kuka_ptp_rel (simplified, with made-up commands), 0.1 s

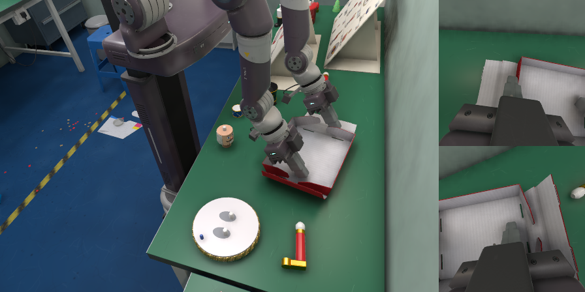R joints 4 42 53 84 -1 -34 0, 483 -217 19, 56 -3 -83, -5 -100 0, 0. L joints -31 56 27 84 34 -24 -7, 516 -28 36, 56 -8 -82, -6 -100 5, 0. Torso joints 782. Base. Camera 602 -740 661, -40 58 -71, 87 48 -11

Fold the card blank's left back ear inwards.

R: GRIP(0.2)
L: PTP_REL {A1 -1.13, A2 1.83, A3 -1.58, A4 -1.73, A5 2.33, A6 1.31, A7 -1.15}
